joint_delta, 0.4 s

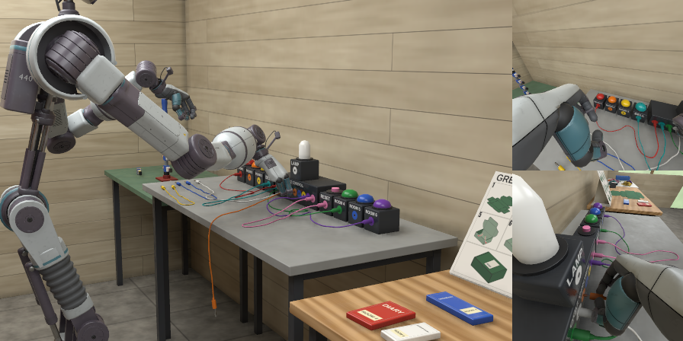R joints 60 -1 -48 60 -1 -100 145, 840 13 36, 45 13 -89, -12 -97 -21, 0, tips 23 44 133, 27 71 135, 8 55 80. L joints 22 49 1 135 33 -91 79, 585 343 303, 31 -35 -88, -76 -64 -1, 10, tips 25 -37 133, 26 -80 135, 9 -55 93. Torso joints 539. Base. Camera -354 -2067 553, 45 88 -17, 89 -46 -1

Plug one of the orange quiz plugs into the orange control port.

R500500500498499503501501t501498500i500501500m500500499 L499500500500500501500499t500500501i500500500m500500500 B500500500
